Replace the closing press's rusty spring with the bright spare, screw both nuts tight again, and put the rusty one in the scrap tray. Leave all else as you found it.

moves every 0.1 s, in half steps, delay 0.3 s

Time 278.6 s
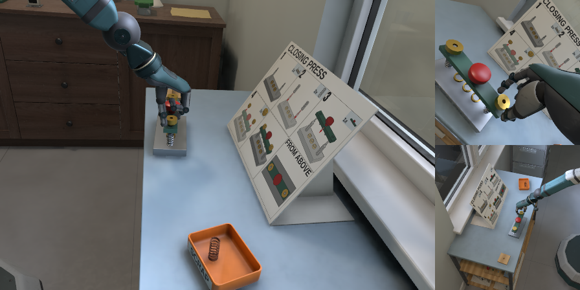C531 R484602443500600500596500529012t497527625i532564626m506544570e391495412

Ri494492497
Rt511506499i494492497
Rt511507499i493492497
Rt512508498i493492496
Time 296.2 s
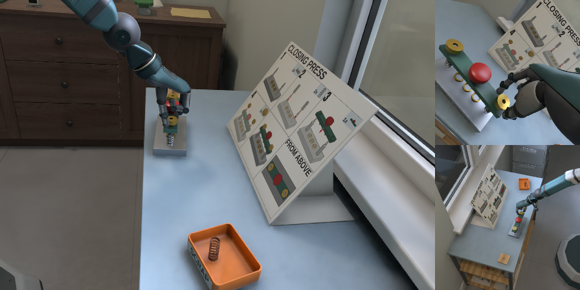C531 R484602443500600500596500529005t499532624i531560625m506544570e391495412

Rt511506499i494492497
Rt511507498i493492496
Rt512508498i493492497
Rt513509497i493492496
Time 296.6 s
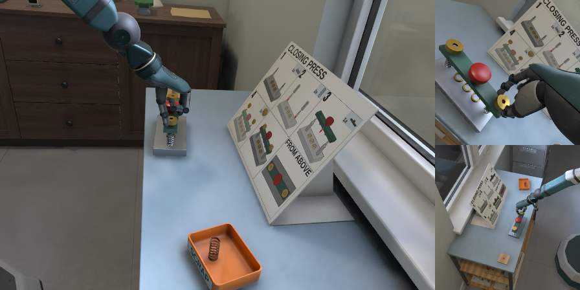C531 R484602443500600500596500529005t502532625i528560625m506544570e391495412

Rt513510497i494491496
Rt512511497i495490497
Ri497489497
Rt504499500i497501500
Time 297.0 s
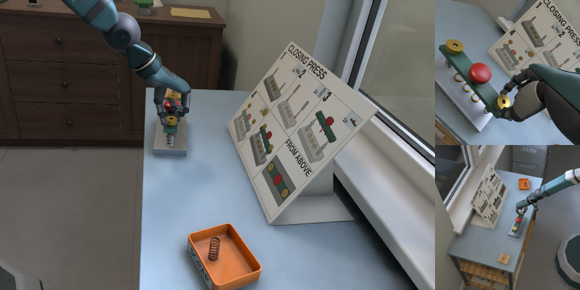C531 R484602443500600500596500529012t507527625i521564625m506544570e391495412

Rt503496500i499504500
Rt501496500i500505500
R500500500t496498500i505503500
Rt488502500i511499500
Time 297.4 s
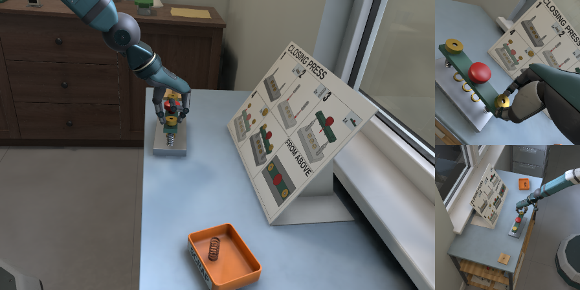C531 R484602443500600500596500529015t513525625i515566625m506544570e391495412

Rt484506500i515494500
Rt486508500i513492500
Rt495509499i505491499
Rt504511499i497489498
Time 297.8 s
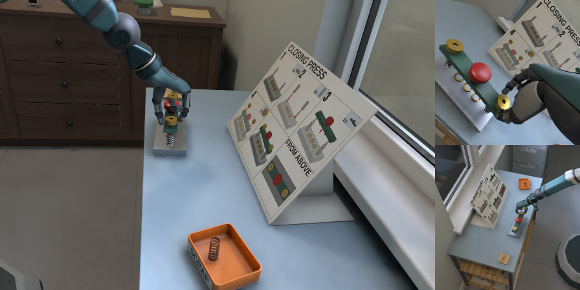C531 R484602443500600500596500529018t507523625i523569626m506544570e391495412

Rt510513499i493488497
Rt511507500
Ri495492497
Rt510506499i494492497
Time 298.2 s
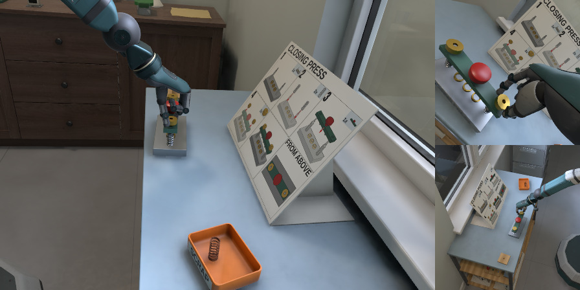C531 R484602443500600500596500529003t499533624i530559625m506544570e391495412

Rt511507499i493493497
Rt512507498i493493496
Rt513508497i493492496
Rt513509497i494491496
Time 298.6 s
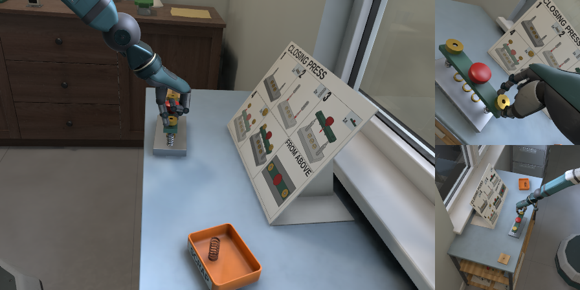C531 R484602443500600500596500529006t502531625i528560625m506544570e391495412

Rt512511497i494490497
Rt510512497
Rt505500500i496501500
Rt502497500i498503500
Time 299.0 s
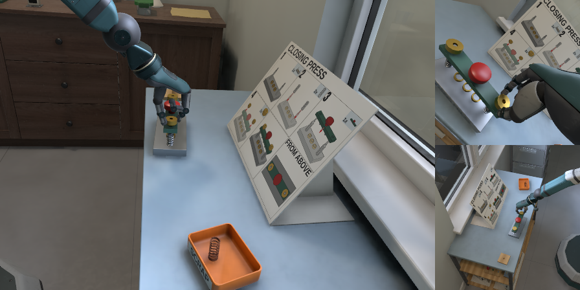C531 R484603443500600500596500529012t509527625i520564625m506544570e391495412

Rt501496500i499505500
Rt498497500i503503500
Rt491500500i509501500
Rt485504500i514496500
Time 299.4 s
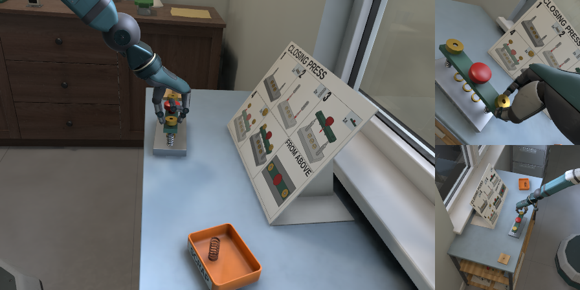C531 R484602443500600500596500529017t514524625i515568625m506544570e391495412

Rt484508500i514493500
Rt491509499i508492499
Rt501511499i501490498
Rt508512499i495488497
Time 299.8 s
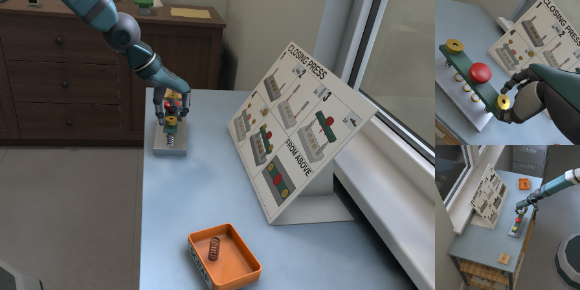C531 R484602443500600500596500529017t503524625i526567626m506544570e391495412

Rt509511499i493488497
Rt510506500i494492498
Rt510506500
Rt512506499i494493497
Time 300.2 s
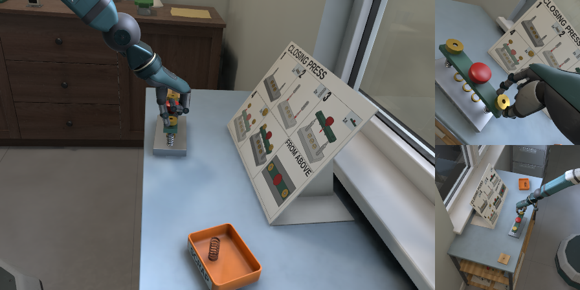C531 R484602443500600500596500529003t500534624i530559625m506544570e391495412

Rt512507499i493493497
Rt513508498i493492497
Rt513509497i493491496
Rt512510497i494491496
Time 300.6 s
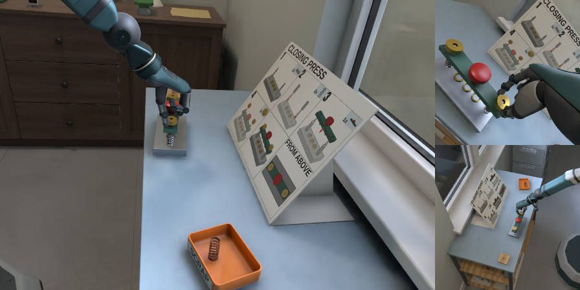C531 R484602443500600500596500529007t503531625i527561625m506544570e391495412

Rt511511497i495490497
Ri497489497
Rt503498500i497502500
Rt502495500i499505500
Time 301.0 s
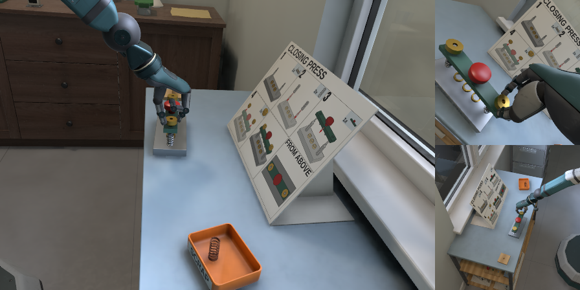C531 R484602443500600500596500529013t511527625i519564625m506544570e391495412

Rt500496500i501505500
Rt494498500i507502500
Rt487503500i512498500
Rt484507500i515493500
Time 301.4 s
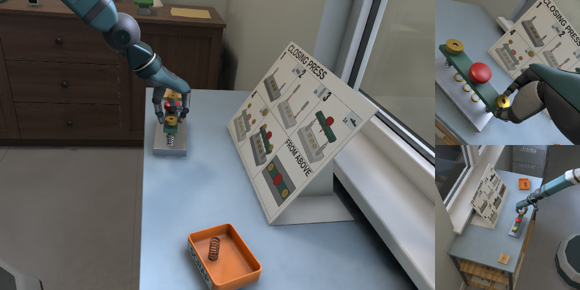C531 R484602443500600500596500529019t515523625i515569625m506544570e391495412

Rt488509499i511492499
Rt497510499i504491499
Rt505511499i496489498
Rt509512499i493488497
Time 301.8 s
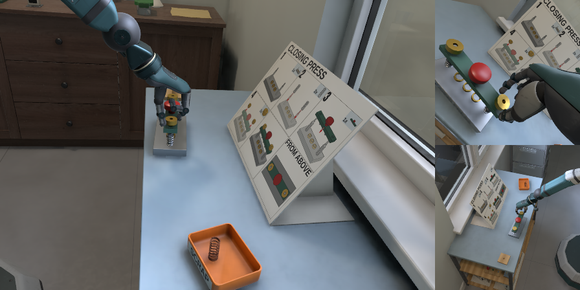C531 R484602443500600500596500529014t501526625i529565626m506544570e391495412

Rt510507500i494491498
Rt510506500
Rt511506499i494492497
Rt511507498i493492496
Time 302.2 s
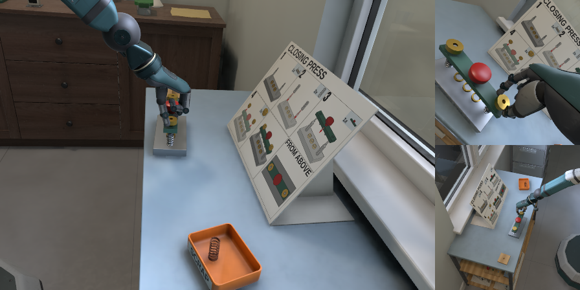C531 R484602443500600500596500529003t500533624i530559625m506544570e391495412

Rt512508498i492492496
Rt512509498i492492496
Rt512510497i493491496
Rt511511497
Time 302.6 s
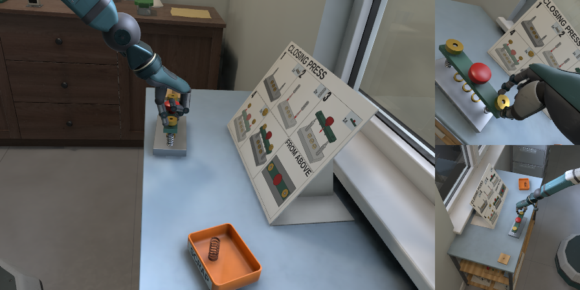C531 R484602443500600500596500529008t504530625i526561626m506544570e391495412

Rt509512497i497489497
Rt504499500i497501500
Rt502496500i498504500
R500500500t501495500i500505500
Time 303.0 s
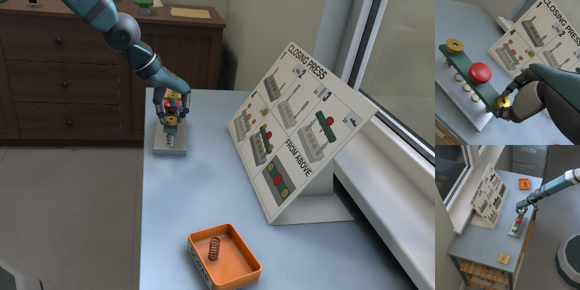C531 R484603443500600500596500529013t512526625i517565625m506544570e391495412

Rt496497500i504503500
Rt489501500i510500500
Rt485506500i515495500
Rt486508500i514492500
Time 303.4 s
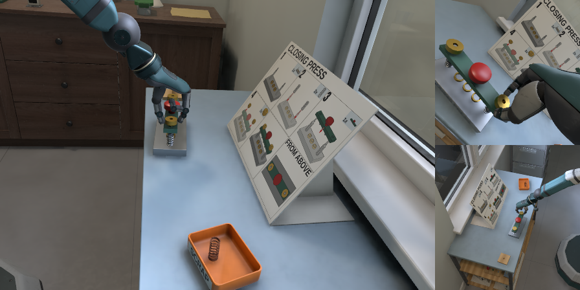C531 R484602443500600500596500529019t515522625i515569625m506544570e391495412

Rt493509499i507491499
Rt502511499i499490498
Rt508513499i493488497
Rt511508500
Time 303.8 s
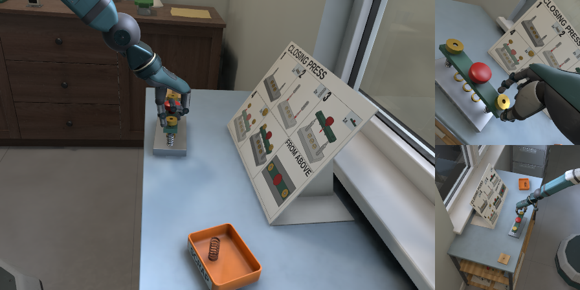C531 R484603443500600500596500529012t498527625i531564626m506544570e391495412

hold
Rt511506499i495492497
Rt511506499i493492497
Rt512507498i493492496
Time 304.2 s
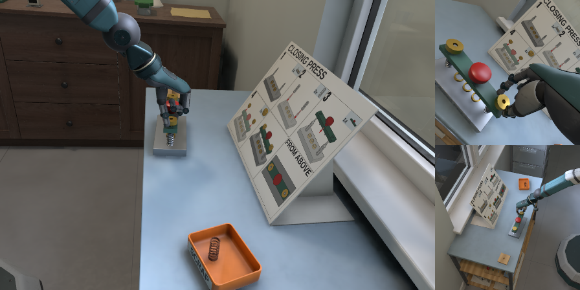C531 R484602443500600500596500529004t500533625i529560625m506544570e391495412

Rt512508498i492492496
Rt513509497i493491496
Rt512511497i494490497
Rt510512497i495489497
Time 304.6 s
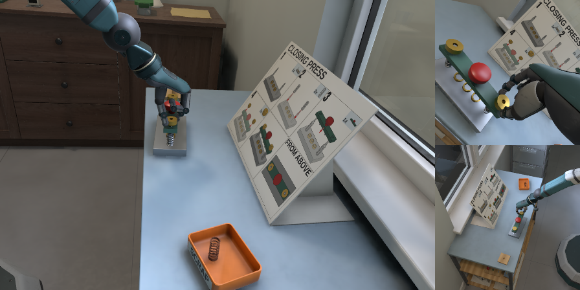C531 R484603443500600500596500529009t504529625i525562625m506544570e391495412

Rt504500500i496500500
Rt502497500i498502500
Rt501495500i500504500
Rt499497500i502503500
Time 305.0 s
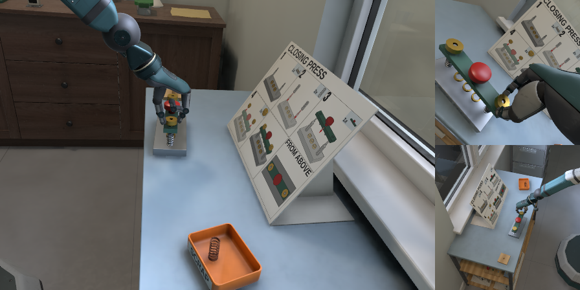C531 R484603443500600500596500529013t514526625i516565626m506544570e391495412

Rt493499500i508501500
Rt486504500i513497500
Rt484508500i515493500
Rt489509499i510492499
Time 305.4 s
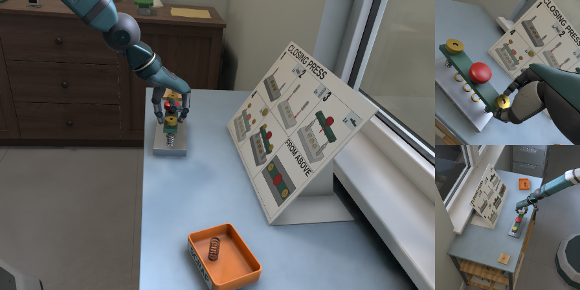C531 R484603443500600500596500529019t514522625i516569626m506544570e391495412

Rt499510499i502491498
Rt507512499i495489497
Rt510512499i493488497
Rt510507500i494491498
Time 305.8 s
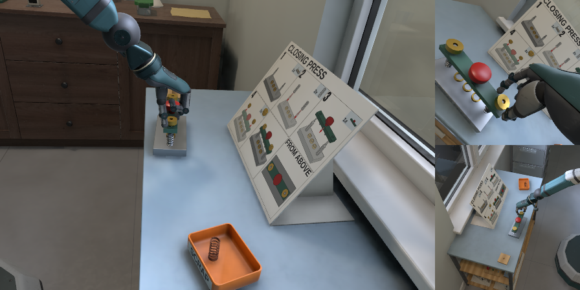C531 R484603443500600500596500529009t497529625i532562625m506544570e391495412

Rt510506500
Rt511506499i494492497
Rt511507498i493492496
Rt512508498i492492496
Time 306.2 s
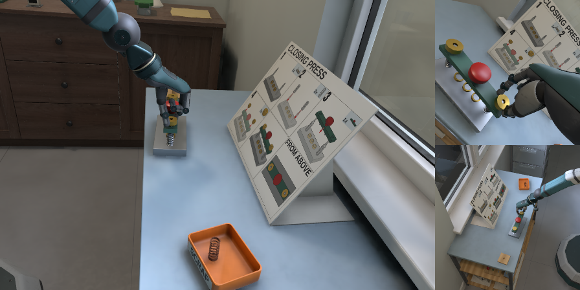C531 R484602443500600500596500529004t501532625i529559625m506544570e391495412

Rt513509497i493492496
Rt513510497i493491496
Rt512511497i495490497
Rt510512497i496489497
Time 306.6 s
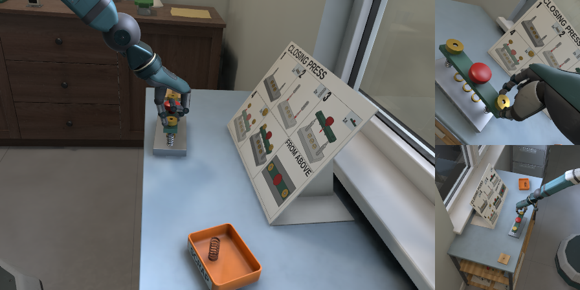C531 R484603443500600500596500529010t505528625i523563625m506544570e391495412

Rt504499500i497501500
Rt502496500i499504500
R500500500t500496500i501504500
Rt495498500i506502500
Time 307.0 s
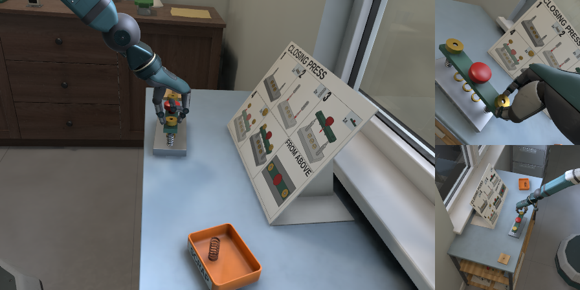C531 R484603443500600500596500529013t514526625i515566625m506544570e391495412

Rt488501500i511499500
Rt484506500i515494500
Rt486508500i513493500
Rt494509499i505491499
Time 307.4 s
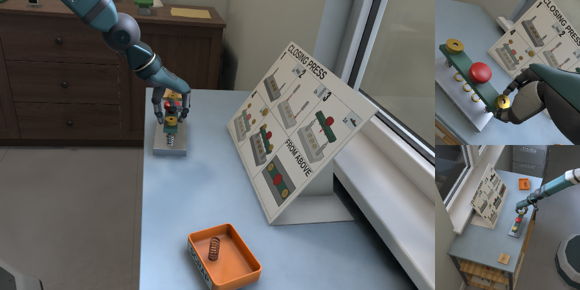C531 R484603443500600500596500529019t512522625i518569625m506544570e391495412

Rt503511499i497490498
Rt510513499i493488497
Rt511507500
Ri494492498
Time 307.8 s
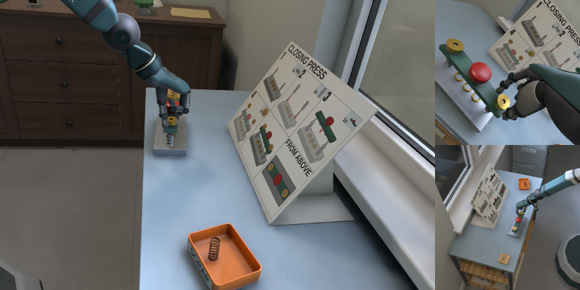C531 R484603443500600500596500529007t498531625i532561625m506544570e391495412

Rt510506499i494492497
Rt511507499i493492497
Rt512507498i493492496
Rt513508498i493492496
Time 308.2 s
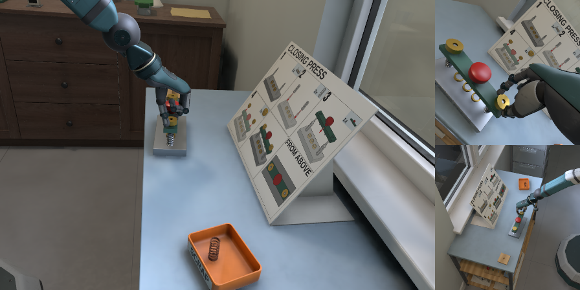C531 R484603443500600500596500529005t501532625i529560626m506544570e391495412

Rt513510497i494491496
Rt512511497i495490497
Ri496489497
Rt505499500i496500500
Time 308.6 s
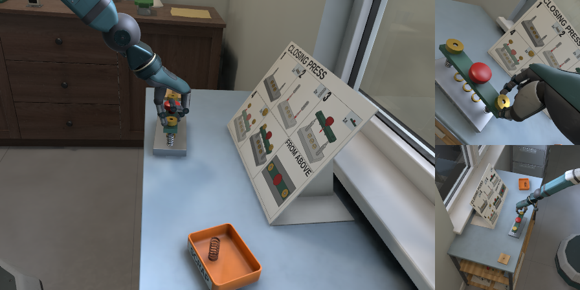C531 R484603443500600500596500529012t507527625i522564625m506544570e391495412

Rt503497500i498503500
Rt501496500i499504500
Rt498497500i503503500
Rt491500500i509500500
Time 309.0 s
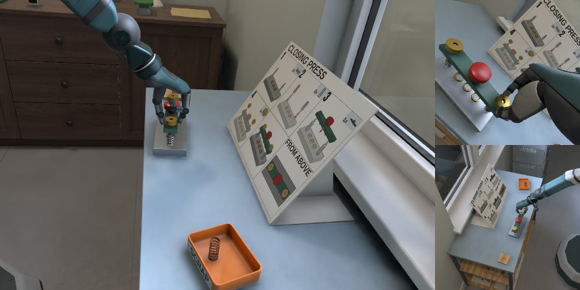C531 R484603443500600500596500529016t514525625i515567626m506544570e391495412

Rt485504500i514496500
Rt485508499i515493499
Rt491509499i508492499
Rt500510500i500490499
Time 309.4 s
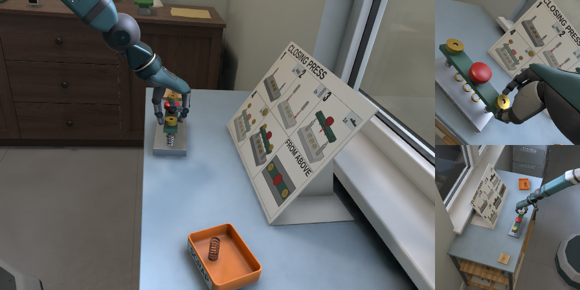C531 R484603443500600500596500529019t509522625i521569626m506544570e391495412

Rt507512500i494488498
Rt510512499i493488497
Rt510507499i494492497
Rt510506499
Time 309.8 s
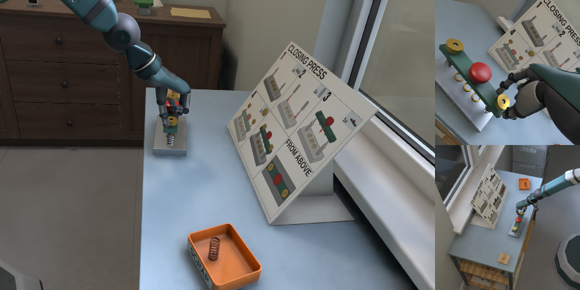C531 R484603443500600500596500529004t499532625i531559625m506544570e391495412

Rt511506499i494492497
Rt512507499i494492497
Rt513508498i493492496
Rt513509497i493492496
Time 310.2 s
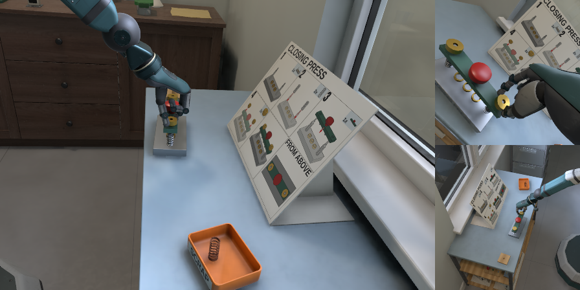C531 R484603443500600500596500529005t501532625i528560625m506544570e391495412

Rt513510497i493491496
Rt511511497i494490497
Rt510512497
Rt504498500i498502500
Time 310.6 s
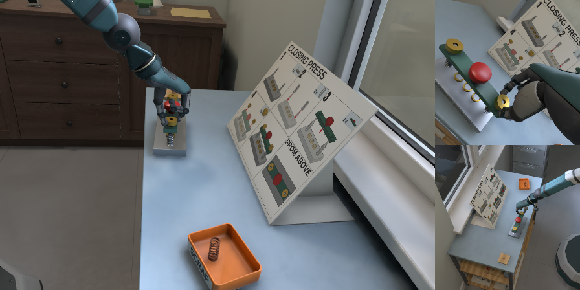C531 R484603443500600500596500529012t508527625i521564625m506544570e391495412

Rt502495500i500504500
Rt499496500i501504500
Rt494498500i507502500
Rt487503500i512498500
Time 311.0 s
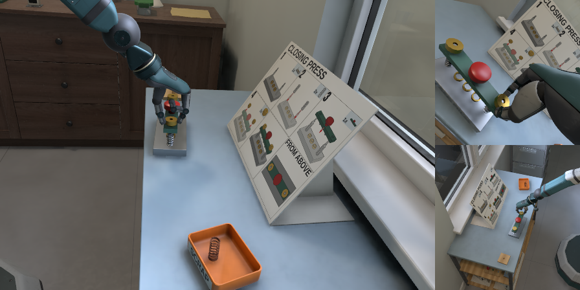C531 R484603443500600500596500529015t514525625i515566626m506544570e391495412

Rt484507500i515494500
Rt488509500i511492500
Rt497510500i504491499
Rt505512499i496489498
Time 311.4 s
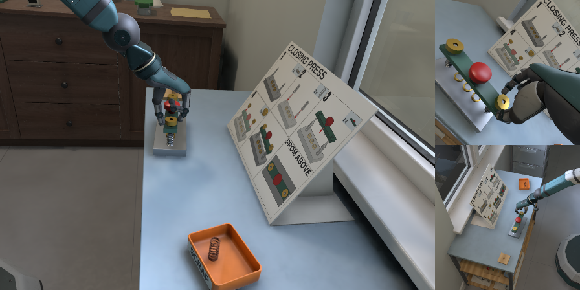C531 R484603443500600500596500529018t506523625i524568626m506544570e391495412

Rt510512499i493488497
Rt510507499i494491497
Rt510506499
R500500500t511506499i494492497
